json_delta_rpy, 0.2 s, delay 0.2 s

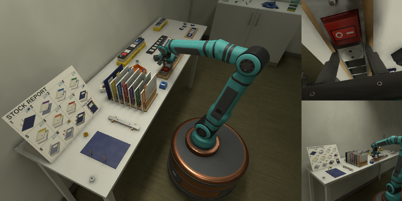R 441 -281 45, -4 -41 -91, 99 -11 0, 51. Camera 184 938 873, 22 -68 -70, -95 -31 1

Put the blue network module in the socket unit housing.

{"arm": {"position": {"x": -3.3, "y": 19.5, "z": 22.9}, "rotation": {"roll": 4.2, "pitch": -3.3, "yaw": 0.3}}}
